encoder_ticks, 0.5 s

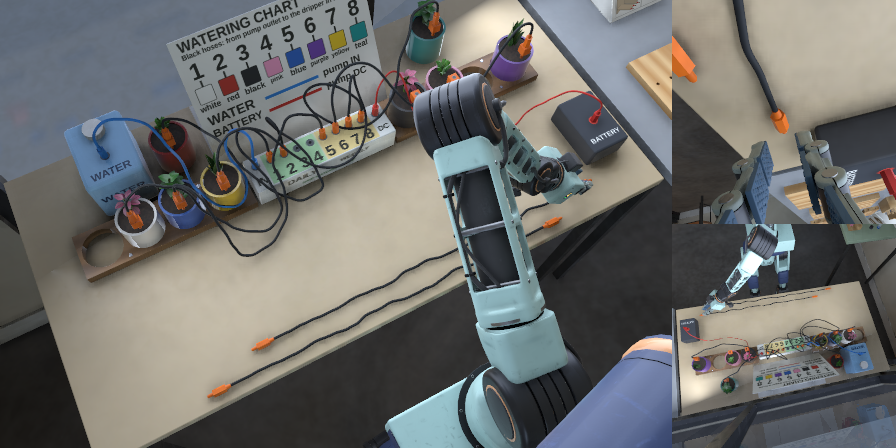R joints 6 63 -36 116 44 -15 26, 353 -448 59, 0 -70 -71, 100 0 0, 25. Torso joints 437. Base. Camera 47 268 1200, 36 -18 -92, -45 -89 -1
2120,2764,1638,3363,2544,1883,2343,25,437,0,0,2048

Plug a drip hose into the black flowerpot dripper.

2161,2822,1669,3314,2534,1855,2356,25,437,0,0,2048
